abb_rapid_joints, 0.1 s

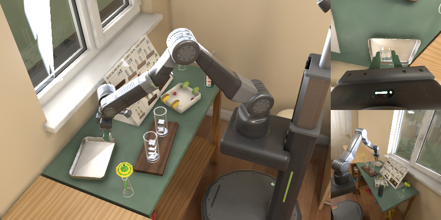R joints -36 51 66 -2 53 14, 621 321 128, 16 7 -98, -40 92 0, 30. Torso joints 469. Base. Camera -104 1158 1220, 34 -66 -67, -91 -41 -6
MoveAbsJ [-36.2,51.3,66.2,-2.4,52.6,13.8], vmax, fine, tool0;
g_MoveTo 30.3;
Set_torso [469.4];
Set_base [0.0,0.0,0.0];

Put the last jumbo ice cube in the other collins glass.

MoveAbsJ [-35.0,44.8,75.0,-2.6,50.6,15.3], vmax, fine, tool0;
g_MoveTo 27.6;
Set_base [0.0,0.1,0.0];
